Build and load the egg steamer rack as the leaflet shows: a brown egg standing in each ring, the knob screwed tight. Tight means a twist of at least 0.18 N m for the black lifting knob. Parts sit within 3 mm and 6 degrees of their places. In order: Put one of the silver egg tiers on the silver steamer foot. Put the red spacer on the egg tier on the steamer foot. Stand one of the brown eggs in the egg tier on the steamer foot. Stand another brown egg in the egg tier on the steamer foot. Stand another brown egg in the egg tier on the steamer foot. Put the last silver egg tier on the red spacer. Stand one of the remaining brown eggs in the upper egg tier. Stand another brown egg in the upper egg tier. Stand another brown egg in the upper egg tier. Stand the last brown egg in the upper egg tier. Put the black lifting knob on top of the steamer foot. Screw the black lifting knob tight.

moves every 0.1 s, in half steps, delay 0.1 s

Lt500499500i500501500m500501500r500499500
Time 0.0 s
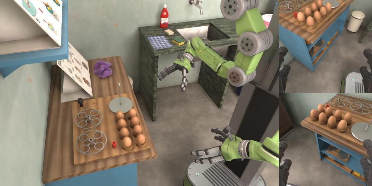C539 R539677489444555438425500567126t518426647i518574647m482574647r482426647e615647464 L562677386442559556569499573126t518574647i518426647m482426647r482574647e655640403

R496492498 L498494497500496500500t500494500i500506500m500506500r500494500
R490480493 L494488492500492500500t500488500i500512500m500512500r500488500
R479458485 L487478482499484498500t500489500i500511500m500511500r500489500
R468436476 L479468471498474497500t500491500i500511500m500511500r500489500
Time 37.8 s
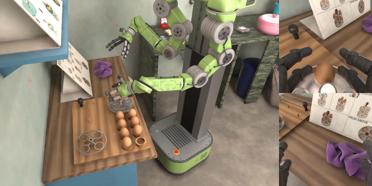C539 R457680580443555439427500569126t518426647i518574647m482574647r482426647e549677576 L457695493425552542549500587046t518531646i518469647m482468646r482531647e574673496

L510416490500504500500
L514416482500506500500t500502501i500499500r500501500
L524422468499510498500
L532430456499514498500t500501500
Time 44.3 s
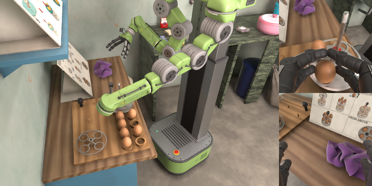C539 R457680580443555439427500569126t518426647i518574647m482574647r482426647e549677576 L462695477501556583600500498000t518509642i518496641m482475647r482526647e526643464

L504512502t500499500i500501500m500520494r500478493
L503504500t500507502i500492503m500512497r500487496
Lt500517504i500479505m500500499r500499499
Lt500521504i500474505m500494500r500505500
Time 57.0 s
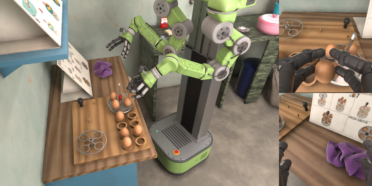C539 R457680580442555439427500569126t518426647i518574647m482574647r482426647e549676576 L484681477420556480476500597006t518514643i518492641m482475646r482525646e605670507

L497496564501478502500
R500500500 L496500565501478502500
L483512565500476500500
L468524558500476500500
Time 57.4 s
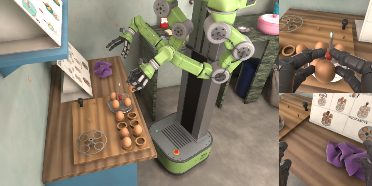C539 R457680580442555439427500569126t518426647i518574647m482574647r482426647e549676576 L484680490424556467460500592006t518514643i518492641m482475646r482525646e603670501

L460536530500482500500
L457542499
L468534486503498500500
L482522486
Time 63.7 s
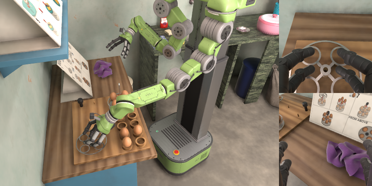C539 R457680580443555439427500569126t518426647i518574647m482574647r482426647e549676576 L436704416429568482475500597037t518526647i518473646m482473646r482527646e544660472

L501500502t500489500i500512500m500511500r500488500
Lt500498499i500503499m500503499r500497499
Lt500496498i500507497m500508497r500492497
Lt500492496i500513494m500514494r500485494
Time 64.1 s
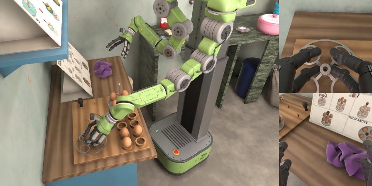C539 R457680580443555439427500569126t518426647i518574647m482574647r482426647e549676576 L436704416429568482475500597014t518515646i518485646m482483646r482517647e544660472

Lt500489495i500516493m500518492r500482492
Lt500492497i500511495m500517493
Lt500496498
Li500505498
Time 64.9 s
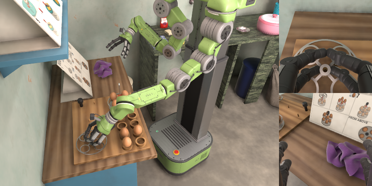C539 R457680580443555439427500569126t518426647i518574647m482574647r482426647e549676576 L436704416429568482475500597000t518508643i518495642m482484645r482515646e544660472

R501488502e500490500 L503486500e500502500
R501472502e497482502 L501472502e500494500
R503470500e497480502 L501468502e500484500
R503478500e500482500 L501474502e500480500
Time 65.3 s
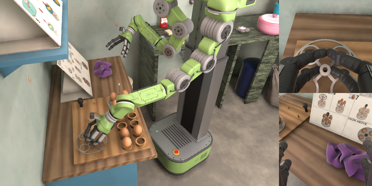C539 R457677580442555439427500569126t518426647i518574647m482574647r482426647e549674576 L436702416429568482475500597000t518508643i518495642m482484645r482515645e544660472

R503484500e500484500 L503482500e500482500
R501484502e500486500 L503482500e500482500
R502484503e500484500 L501482502e500482500
R502482503e500484500 L501482502e500482500
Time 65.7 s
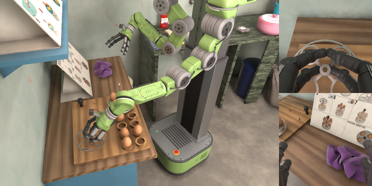C539 R457672580442555439427500569126t518426647i518574647m482574647r482426647e549669576 L436697416429568482475500597000t518508643i518495642m482484645r482515645e544655472

R503482500e500484500 L501482502e500482500
R503482500e500484500 L504480502e500482500
R503480500e500484500 L504478502e500482500
R501482502e498484501 L503480500e500482500
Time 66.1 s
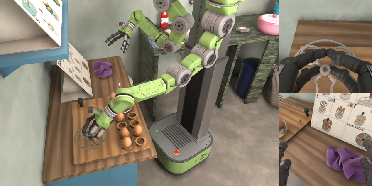C539 R457669580443555439427500569126t518426647i518574647m482574647r482426647e549666576 L436693416429568482475500597000t518508643i518495642m482484645r482515645e544652472

R501484502e500484500 L501482502e499482498
R501484502e500484500 L501482502e499482498
R501484502e500484500 L501482502e500482500
R504482502e500484500 L503480500e500482500
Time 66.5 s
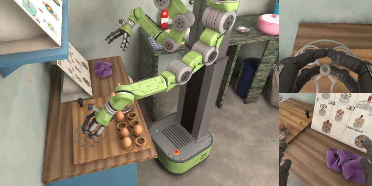C539 R457665580443555439427500569126t518426647i518574647m482574647r482426647e549662576 L436689416429568482475500597000t518508643i518495642m482484645r482515645e544647472

R504482502e500484500 L503480500e500482500
Re502486499 Le500484500
Re502488499 Le500488500
L501498502
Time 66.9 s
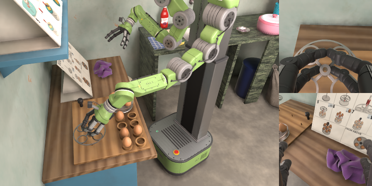C539 R457663580443555439427500568126t518426647i518574647m482574647r482426647e549658576 L436687416429568482475500597000t518508643i518495642m482484645r482515645e544644472

R501498502
hold
hold
hold
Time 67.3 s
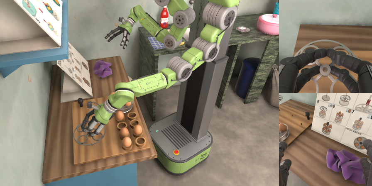C539 R457663580443555439427500568126t518426647i518574647m482574647r482426647e549658576 L436687416429568482475500597000t518508643i518495642m482484645r482515645e544644472

Re503490498 L503482500e499486498
L504466505
L512454526
L522454553500498500500
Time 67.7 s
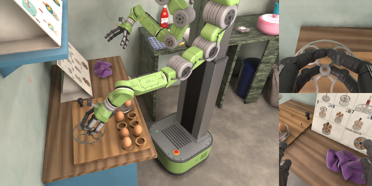C539 R457663580443555439427500568126t518426647i518574647m482574647r482426647e550657575 L436682417429568482475500597000t518508643i518495642m482484645r482515645e545643473

L528454576
L532464591500498500500
L534470597
L537472597500498500500
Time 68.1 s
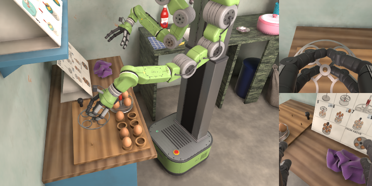C539 R457662580443555439427500569126t518426647i518574647m482574647r482426647e550657575 L442675431429568480474501597000t518508643i518495642m482484645r482515645e552646482

L537472597
L536472596502498499500
L536470596502496499500
L537470597
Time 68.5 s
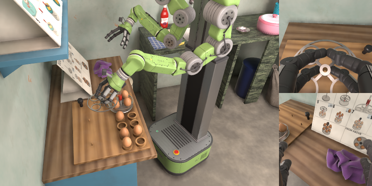C539 R457662580443555439427500569126t518426647i518574647m482574647r482426647e550657575 L450668455430568479472501596000t518508643i518495642m482484645r482515645e565649495

L536472596500498500500
L534472594
L530476582503498500500
L524480567
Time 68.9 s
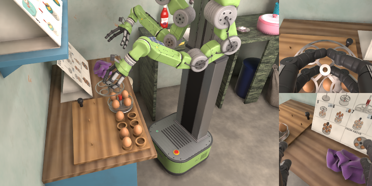C539 R457662580443555439427500569126t518426647i518574647m482574647r482426647e550657575 L457663473430568478470501595000t518508643i518495642m482484645r482515645e571649500

L519486546
L513490528
L507494512500500500500
hold
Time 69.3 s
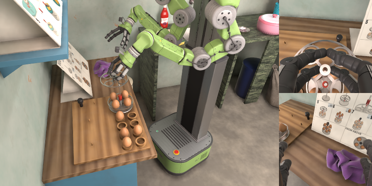C539 R457662580443555439427500569126t518426647i518574647m482574647r482426647e550657575 L461660483430568478469500595000t518508643i518495642m482484645r482515645e575648502

hold
hold
hold
L514500505499496498500
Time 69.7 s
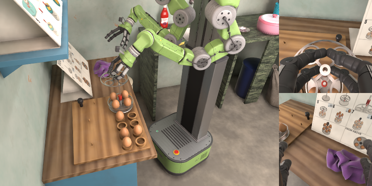C539 R457662580443555439427500569126t518426647i518574647m482574647r482426647e550657576 L461660484430568478469500595000t518508643i518495642m482484645r482515645e575648502

L524502509499494498500
L527508510499494498500
L523516508
L514520505500498500500
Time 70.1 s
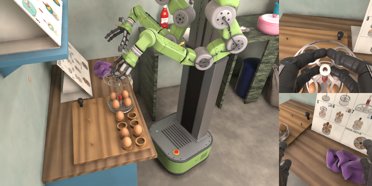C539 R457662580443555439427500569126t518426647i518574647m482574647r482426647e550657576 L466662485432568474466501594000t518508643i518495642m482484645r482515645e580649503

L504520502
L501528502
L502538499
L503552500
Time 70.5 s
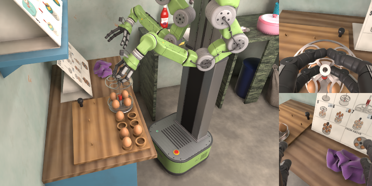C539 R457662580443555439427500569126t518426647i518574647m482574647r482426647e550657575 L466668485432568474465501594000t518508643i518495642m482484645r482515645e582651503

L503562500
L503558500
L503548500
L503534500
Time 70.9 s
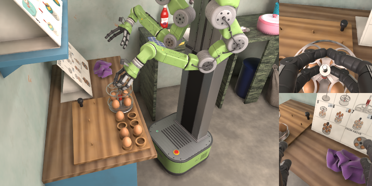C539 R457662580443555439427500569126t518426647i518574647m482574647r482426647e550657575 L466680485432568474465501594000t518508643i518495642m482484645r482515645e584653503

L501520502t500497499
L501508502t500502500i500499500m500510496r500491496
Lt500512503i500487504m500498500r500503500
Lt500518504i500479505m500490501r500511502
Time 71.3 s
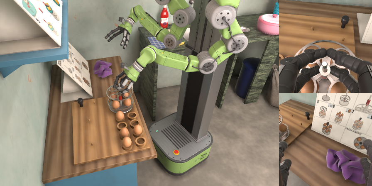C539 R457662580443555439427500569126t518426647i518574647m482574647r482426647e550657575 L466684485432568474465501594004t518512644i518492643m482483646r482515645e585655503

Lt500515503i500481504m500489501r500513502
Lm500491501r500510501
Lm500496500r500504500
Li500498500m500499500
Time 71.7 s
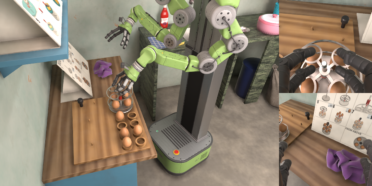C539 R457662580443555439427500569126t518426647i518574647m482574647r482426647e550657576 L466684485432568474465501594036t518526647i518474647m482473647r482527647e585655503

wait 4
L502500499
L502502499
hold
hold
hold
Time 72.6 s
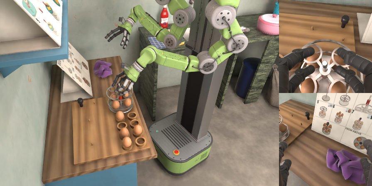C539 R457662580443555439427500569126t518426647i518574647m482574647r482426647e550657575 L466684485432568474465501594038t518527647i518473647m482473646r482527647e585655503

L502484499
L502468499
L501446502
L500428497t500503500i500497500m500498500r500503500
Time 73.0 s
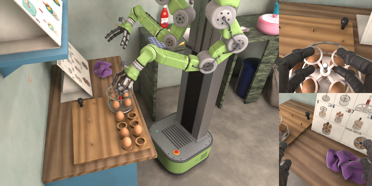C539 R457662580443555439427500569126t518426647i518574647m482574647r482426647e550657575 L466681485432568474465501594038t518527647i518473647m482473646r482527647e584654503

L493430473502506499500t500506500i500494500m500495500r500506500
L484440445502514499500m500495500r500505500
L478456422500518500500e460490482
L478468409500520500500e454492474
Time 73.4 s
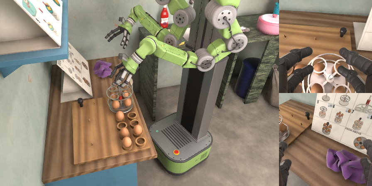C539 R457662580442554439427500569126t518426647i518574647m482574647r482426647e550657576 L463666477430569479472500596048t518532647i518468647m482469646r482532647e577650501

L483478403500524500500e457490465
L494490400500526500500e463488460
L512508405500528500500e476492458
L529524411500528500500e490498460
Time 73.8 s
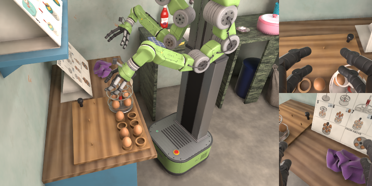C539 R457662580443555439427500569126t518426647i518574647m482574647r482426647e550657576 L460663456428569493490500600049t518533647i518467647m482468646r482532647e569648492

Re500498500 L547542428500526500500e505510469
L559556445500522500500
L565564460500520500500
L570568471500518500500
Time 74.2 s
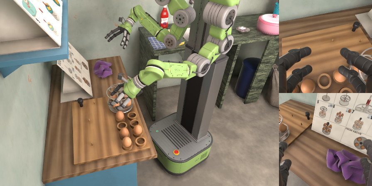C539 R457663580443555439427500568126t518426647i518574647m482574647r482426647e550657575 L469671443428569505507500600049t518533647i518467647m482468646r482532647e570649487

L569568476499516498500
L565564477499516498500
L557556480500514500500
L548548484500510500500
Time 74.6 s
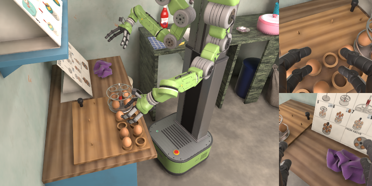C539 R457662580443555439427500568126t518426647i518574647m482574647r482426647e550657576 L485688436430569516522500598049t518533647i518467647m482468646r482532647e577654487

L532532489500506500500
L518518494499504498500
L509508498
hold
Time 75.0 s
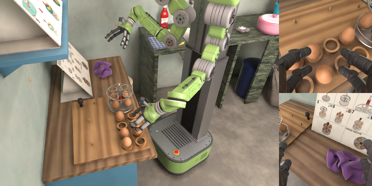C539 R457662580443555439427500569126t518426647i518574647m482574647r482426647e550657576 L491694434430569519526500596049t518533647i518467647m482468646r482532647e578655486

L501498502500500500500
hold
hold
L503506500
L503516500
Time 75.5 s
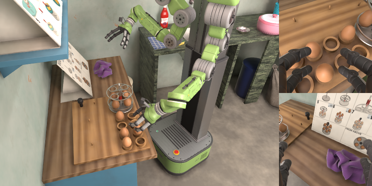C539 R457662580443555439427500569126t518426647i518574647m482574647r482426647e550657576 L491695434431569519526500596049t518533647i518467647m482468646r482532647e578655486

L501528502
L501534502
L501528502
L501518502t500497500i500503500m500503500r500497500
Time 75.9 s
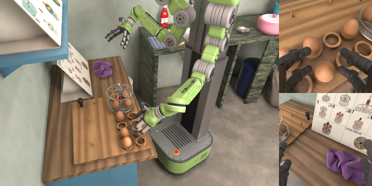C539 R457662580443555439427500569126t518426647i518574647m482574647r482426647e550657575 L491701434431569519527500596049t518533647i518467647m482468646r482532647e578657486

L501508502500500500500t500491500i500508500m500508500r500492500
L501502502t500488500i500512500m500512500r500488500
Lt500488500i500512500m500512500r500488500
Lt500500499i500501499m500502499r500497499
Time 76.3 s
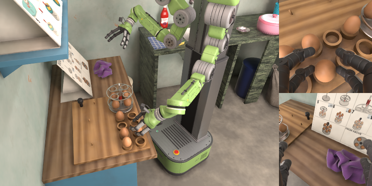C539 R457662580443555439427500569126t518426647i518574647m482574647r482426647e550657575 L491702434431569519527500596027t518520647i518478647m482474647r482526648e578657486

Lt500499498i500504498m500509497r500491497
Lt500494496i500510495m500516494r500484494
L501500502t500490496i500514494m500520493r500480493
Li500510496
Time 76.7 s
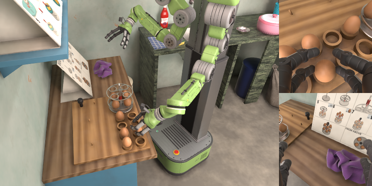C539 R457662580443555439427500569126t518426647i518574647m482574647r482426647e550657576 L491703434431569519527500596016t518516644i518485643m482474646r482525647e578657486

Lt500498500
L503500500i500501500
hold
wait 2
L503484500
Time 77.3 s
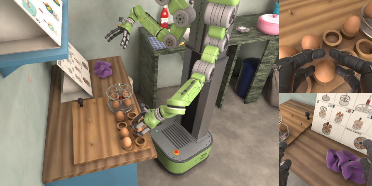C539 R457662580443555439427500569126t518426647i518574647m482574647r482426647e550657576 L491703434431569519527500596005t518513643i518492641m482474646r482525646e578657486

L500468503
L479452515500502500500
L459448532500506500500
L442446545500508500500
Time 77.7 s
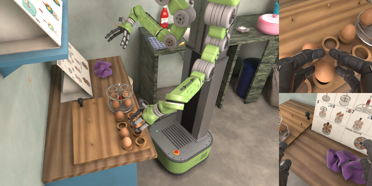C539 R457662580442555439427500569126t518426647i518574647m482574647r482426647e550657575 L488695436431570520528500596005t518513643i518492641m482475646r482525646e577655486

R501500502 L433448557500510500500
L431448565500510500500
L437448569501510502500
L443448574501510502500
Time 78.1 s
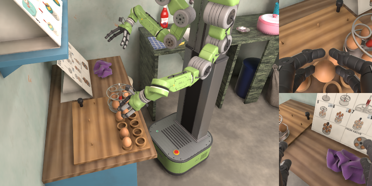C539 R457662580443555439427500569126t518426647i518574647m482574647r482426647e550657575 L472683451433570525535500594005t518513643i518492641m482475646r482525646e570651486

L450446577501510502500
L456446582501510502500
L463448584500510500500
L468448588500512500500
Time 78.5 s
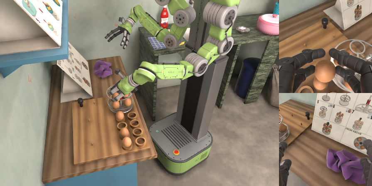C539 R457662580442555439427500569126t518426647i518574647m482574647r482426647e550657575 L462673467435570530541500591005t518513643i518492641m482475646r482525646e567649488

L475450591501512502500
Re500498500 L482458593501510502500e490498520
L489476590501510502500
L495514561
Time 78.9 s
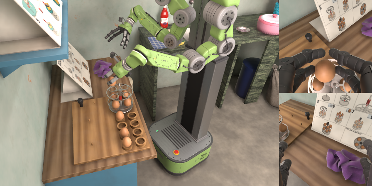C539 R457663580443555439427500569126t518426647i518574647m482574647r482426647e550657575 L457664487437570534548500588005t518513643i518492641m482475646r482525646e564646492

L499546528
L502546509500502500500
L503530500
L502514499
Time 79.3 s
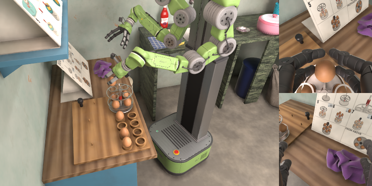C539 R457662580443555439427500569126t518426647i518574647m482574647r482426647e550657575 L456672493438570536550500587005t518513643i518492641m482475646r482525646e565649495

L503504500
hold
hold
hold
hold
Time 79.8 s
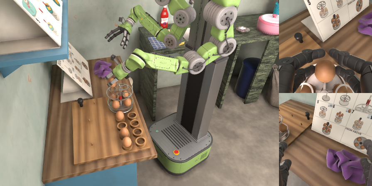C539 R457662580443555439427500569126t518426647i518574647m482574647r482426647e550657575 L456673493438570536550500587005t518513643i518492641m482475646r482525646e566650495

L502508499
L503518500500498500500
L501524502
L501526502
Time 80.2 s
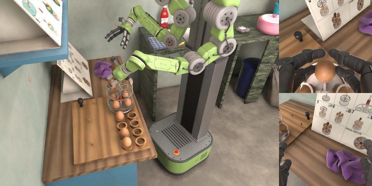C539 R457663580443555439427500569126t518426647i518574647m482574647r482426647e550657575 L456676493438570536549500587005t518513643i518492641m482475646r482525646e566650495

L501522502
L503516500r500482494
L503506500t500504501i500494502m500513496r500487496
L503502500t500512503i500485505m500502499r500498499
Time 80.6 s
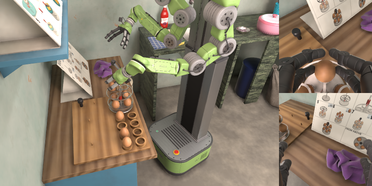C539 R457663580443555439427500569126t518426647i518574647m482574647r482426647e550657575 L456680493438570536549500587005t518513643i518492641m482475646r482525646e567652495

Lt500517503i500479505m500495500r500505500
Lt500514502i500483503m500494500r500506500
Lm500494500r500506500
Lm500497500r500503500
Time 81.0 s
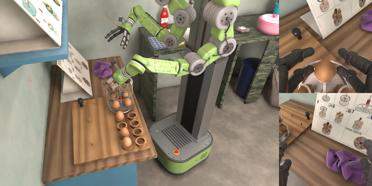C539 R457663580443555439427500569126t518426647i518574647m482574647r482426647e550657575 L456681493438570535549500587043t518530646i518471646m482470646r482530646e567652495

Lr500501500
hold
Lm500501500
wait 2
L503482500
L503464500
L503440498
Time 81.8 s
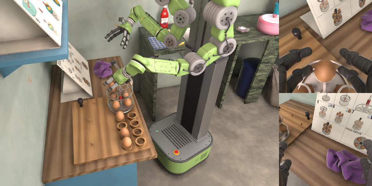C539 R457663580443555439427500569126t518426647i518574647m482574647r482426647e550657575 L456678493438570535549500587047t518531646i518469646m482469646r482532646e566651495

L506422491501504502500t500501500i500498500m500499500
L513422471501514502500
L519442449503524500500
L525482429503532500500
